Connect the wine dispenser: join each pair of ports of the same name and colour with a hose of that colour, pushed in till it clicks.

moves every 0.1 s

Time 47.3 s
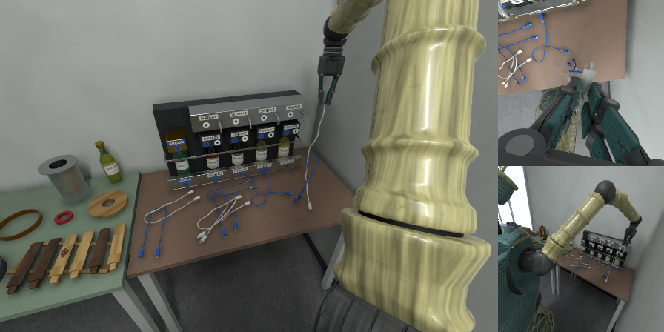C537 R572572454498598480599500488013e560480352 E458537

R533466512496471500500
R541473514497477500500
R545483514498484499500
R540492512499490499500
R530497509
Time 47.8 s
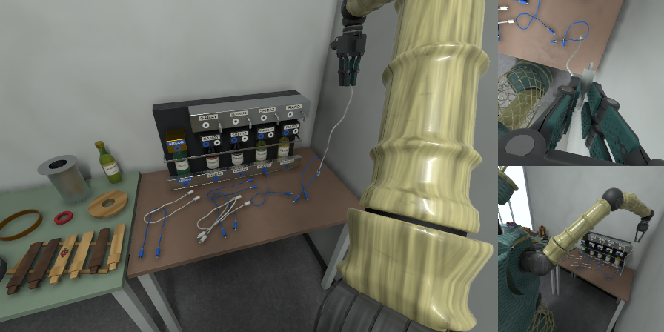C537 R593560461506597476597501526013e570489357 E458537

R519499505
R510498501
R503497498
hold
hold
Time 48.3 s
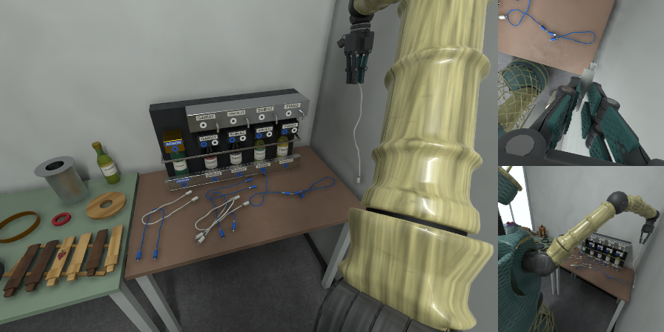C537 R597561461506597476596500527013e568489353 E458537

hold
hold
hold
hold
hold
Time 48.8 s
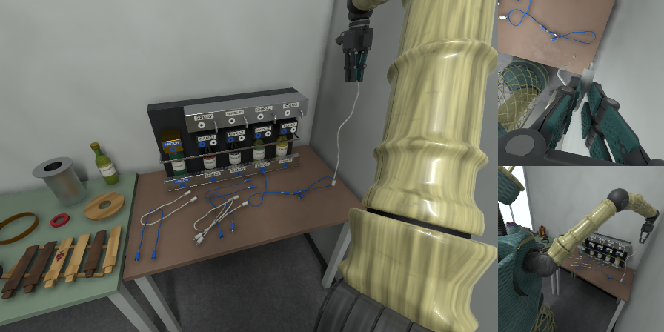C537 R595560459507597477596500526013e565486349 E458537

hold
hold
hold
hold
hold
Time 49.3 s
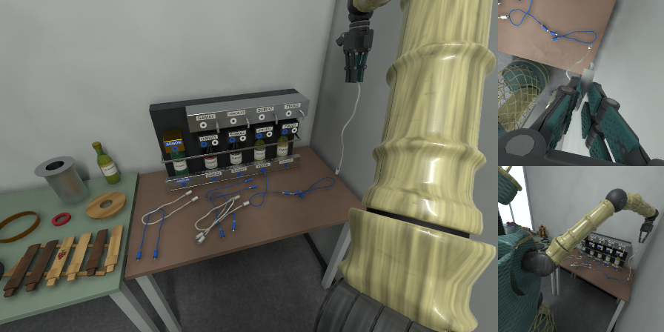C537 R596559460507597477596500526013e568487353 E458537

hold
hold
hold
hold
hold
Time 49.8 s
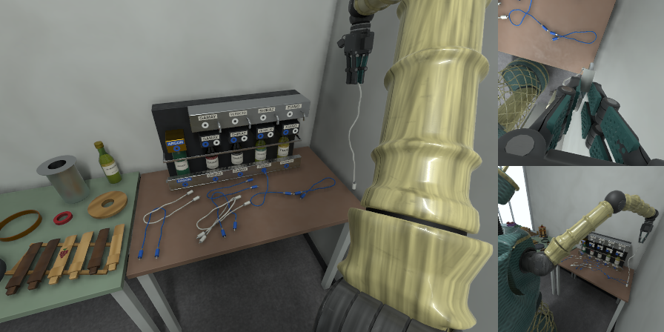C537 R599560462507597476596500526013e571490357 E458537

hold
hold
hold
hold
hold
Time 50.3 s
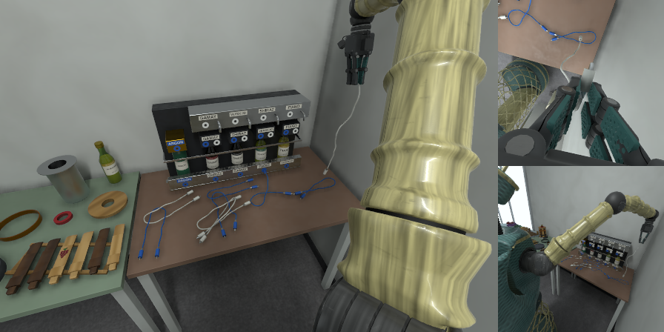C537 R599560463506597476596500526013e572491358 E458537

hold
hold
hold
R497497497
hold
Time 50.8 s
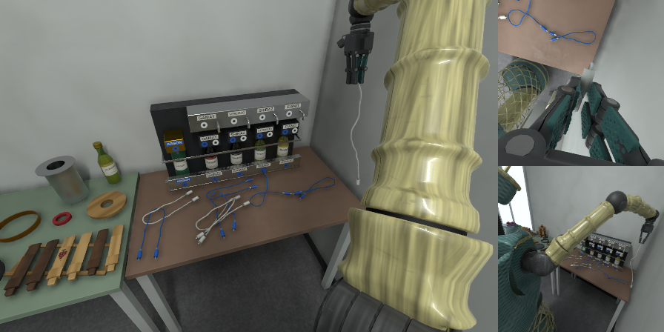C537 R598561462506597476596500527013e569489355 E458537

hold
hold
hold
hold
hold
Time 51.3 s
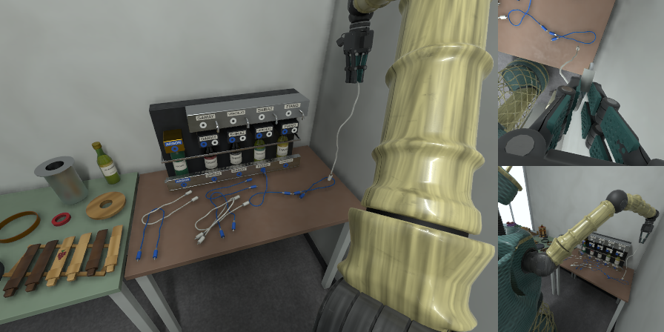C537 R597560460506597476596500527013e568488353 E458537

hold
hold
hold
hold
hold
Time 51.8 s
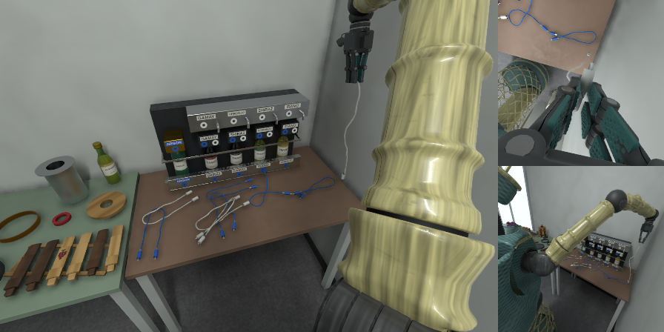C537 R597560461507597476596500526013e569488354 E458537

hold
hold
R492502494
R482501486
R472499478
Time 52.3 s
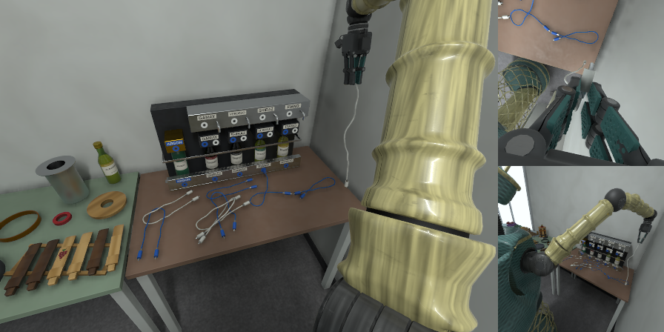C537 R594560459507597476596500526013e568486352 E458537

R462498471501501500500e483479484
R455497466501503500500e463476484
R452496464501505500500e454478486
R450496464501507500500e451483488
R450497464502508501500e461488489
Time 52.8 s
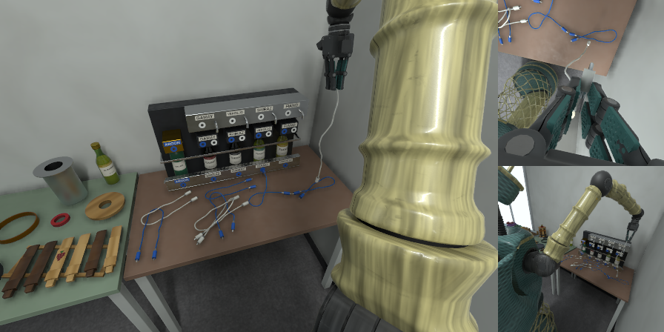C537 R570561440505597478598500520013e542468335 E458537

R452499465503509501500e471490487
R455501467502511501500e464493488
R458505471502513501500e462494488
R461511475502513501500e468493483
R466519478502513501500
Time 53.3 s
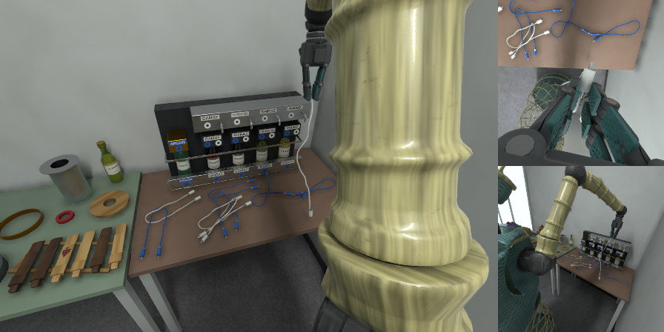C537 R549561426501599483600499498013e526461327 E458537

R467524476502513501500
R468529476503512500500
R476537480504512499500
R492546488503513500500
R508551497503513500500
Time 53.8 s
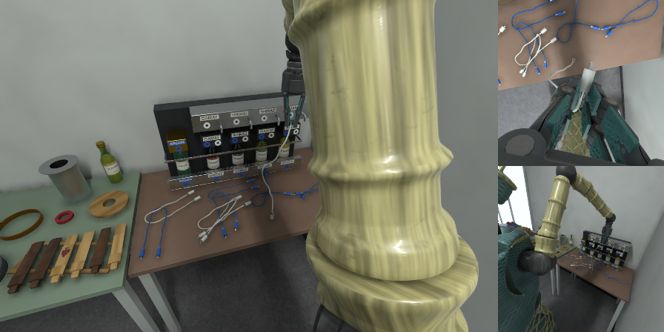C537 R535580416498599489597499474013e513461323 E458537

R518552501503513500500e497512522
R519548500503512499500
R520543497504512498500
R522542496504513498500
R526543499504513498500
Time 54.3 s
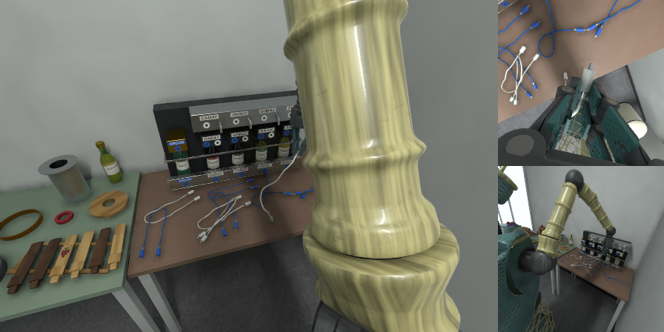C537 R546606416497600495587500451013e514468336 E458537

R528545501503512498500
R527543500502512498500
R527541498503513498500
R528541499503513497500
R528542500503512497500
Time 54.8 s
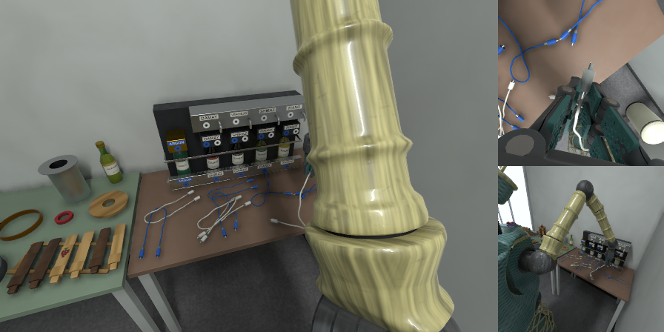C537 R561630415500600500573500432013e521479352 E458537

R528543501503512498500
R528543500503512498500
R528542499502511498500
R527543500502510498500
R526545500502508498500
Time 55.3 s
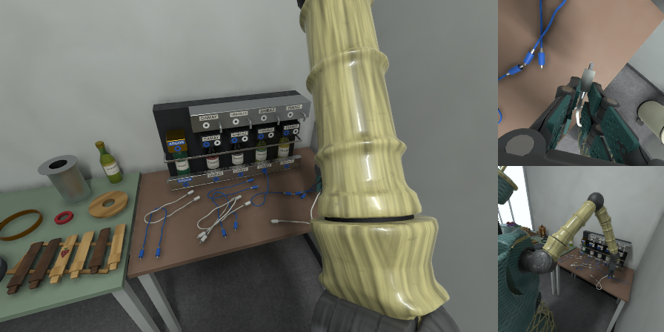C537 R576655416504600503557500418013e534493367 E458537

R525546499501506498500
R520544499501504499500
R515541499
R509533499
R504524499
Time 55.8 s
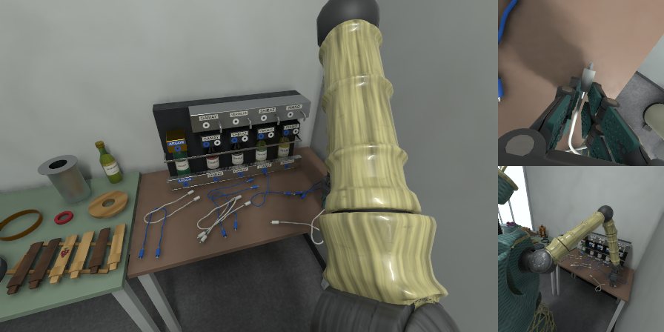C537 R586678415506600503551500414013e548510378 E458537

R500515499
R499507500
R499501500
R499500499
hold
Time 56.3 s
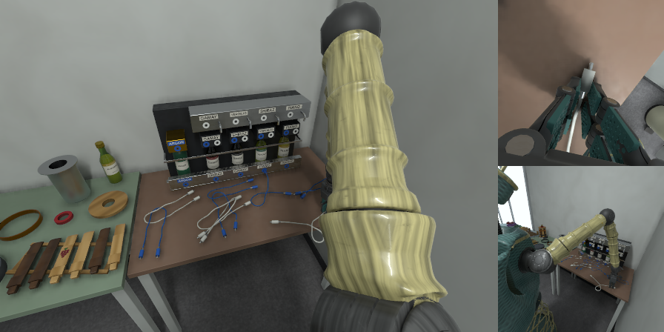C537 R586683415506600504551500414013e551514380 E458537

R500500499500501500500
hold
R500498501
R505496507
R511494514500499499500
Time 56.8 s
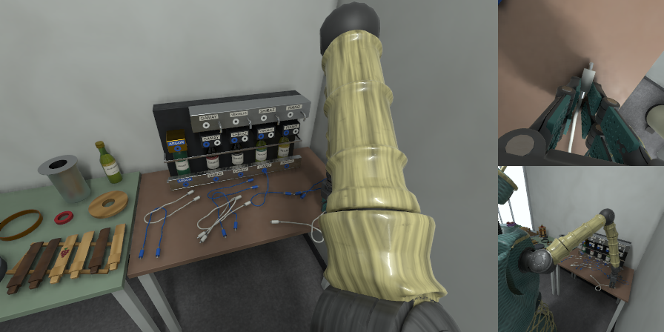C537 R587682417506600504550500414013e551514381 E458537

R517495518500493500500
R519496520500487500500
R520498519500485500500
R518500518501485499500
R516503516501489500500
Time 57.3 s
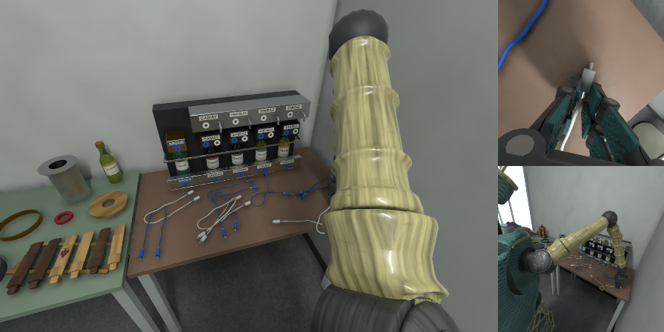C537 R597681427506600505568500427013e557517381 E458537

R513504515500495500500
R509503511
R504501506
R501499502
hold
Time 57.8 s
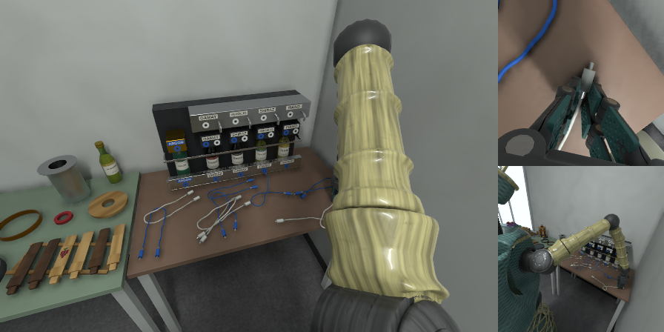C537 R601683432505600505571500430013e559521382 E458537

hold
hold
hold
hold
hold
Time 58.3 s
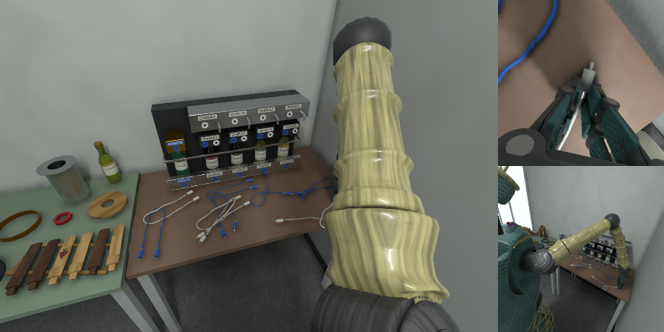C537 R600683431505600505571500430013e558520381 E458537

R498499498
hold
hold
hold
hold
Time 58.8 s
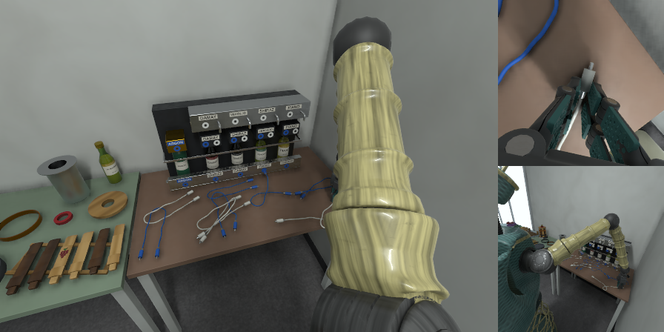C537 R601683431505600505571500430013e559520382 E458537

R501500500500499500510
hold
hold
R500501500
R500496496
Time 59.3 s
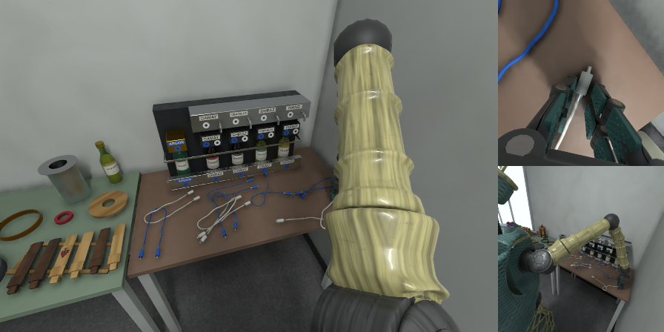C537 R601683432505600505572500430024e560521382 E458537

R500487489
R496477482501505500500
R489470476501513500500
R481471477500522499500
R475477484500531499500
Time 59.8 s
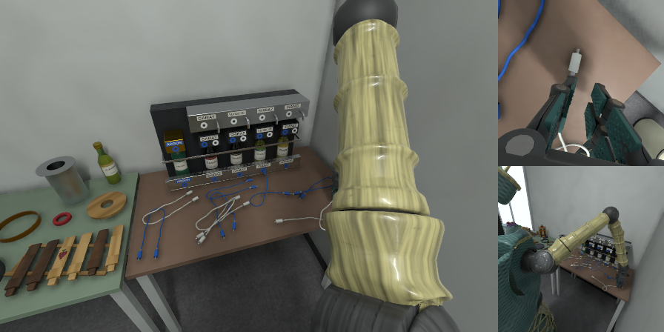C537 R595673421506600505557500418024e549508374 E458537

R472484490500537500510
R473490495500538500500
R475494498500538500500
R477497501499538500500
R480500504499538500500
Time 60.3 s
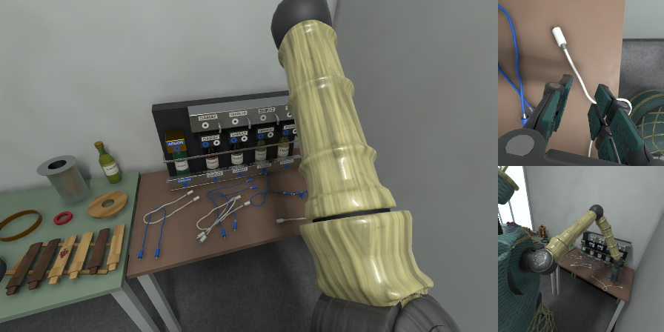C537 R584666421508600499489500401034e522511378 E458537

R483502506500538501500
R485503506500538501500
R484500503500538500500
R481497502501538500500
R481496502501537500500e470519499
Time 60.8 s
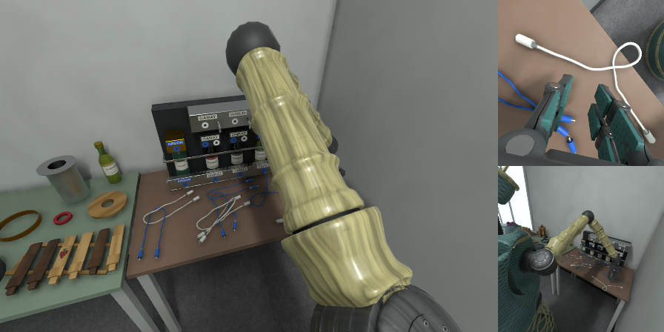C537 R574667422505600494426500433034e500522379 E458537

R484496503500537500500e473522500
R486499505500538500500
R488501508500538500500
R489500510500538500500
R490498513501538500500e489517502
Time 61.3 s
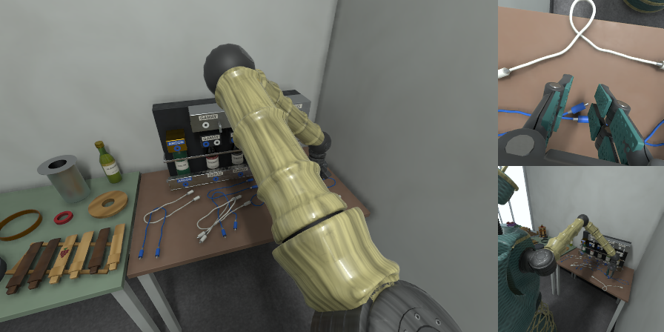C537 R567665427500600492400500498034e488532379 E458537

R495498515501538500500e493518504
R498500520500537500500e499518506
R499502524500534501500e502519507
R498505523501526500500e502517506
R497509518501515500500e503516506
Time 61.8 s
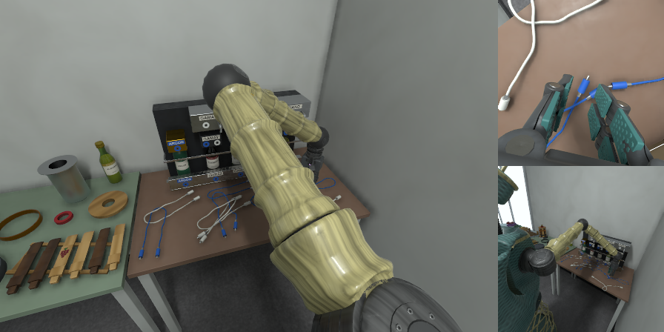C537 R565666438495600493419500558034e487543382 E458537

R497510511500507500500e503513505
R499508504500503500500
R500505500
hold
hold
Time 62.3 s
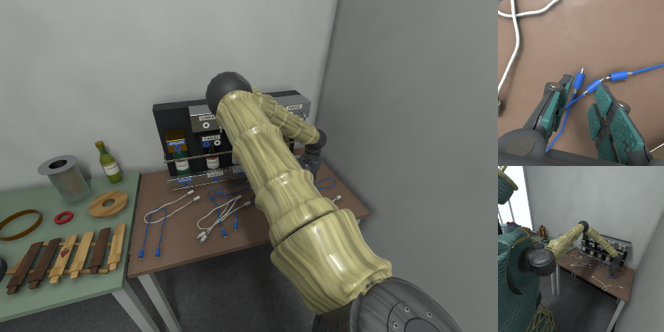C537 R565670442495600493423500564034e488547384 E458537

hold
hold
R500500500
R501501500
hold
hold
